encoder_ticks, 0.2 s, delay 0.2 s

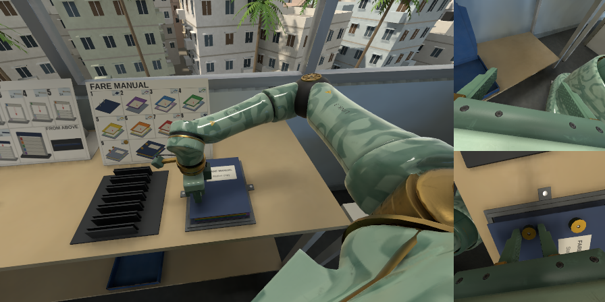R joints 98 40 -101 114 -126 94 -16, 446 -157 856, 1 0 -100, 89 -46 0, 31. L joints 4 37 -19 73 131 -71 88, 361 246 615, 21 -85 -48, -97 -25 2, 110. Torso joints 265. Base. Head -37 43. Camera 163 -50 1304, 58 -44 -69, -61 -80 0
3159,2507,895,3347,612,3118,1862,31,2094,2474,1827,2874,3540,1238,3049,110,265,0,0,2048,1623,2542

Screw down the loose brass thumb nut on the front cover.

3157,2507,896,3346,612,3119,1860,14,2094,2474,1827,2874,3540,1238,3049,110,265,0,0,2048,1624,2542
